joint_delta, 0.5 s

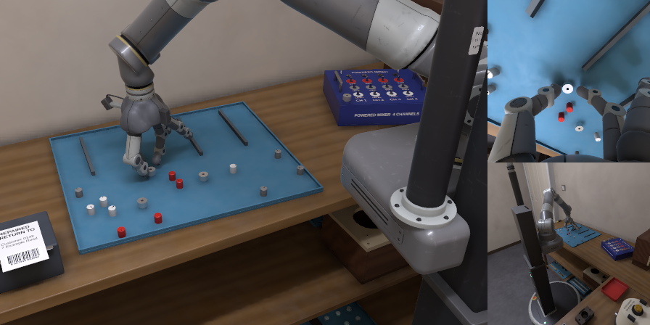R joints -59 57 -23 80 8 55 61, 529 444 840, 3 -3 -100, 70 -71 4, 28, tips 0 -26 176, 30 123 159, 0 25 178, -30 124 158. Torso joints 786. Base. Camera -567 600 1549, 79 -28 -55, -33 -94 0

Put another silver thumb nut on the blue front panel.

R503508504499505490500493t500505501i500502498m500495501r500501499 B500500500
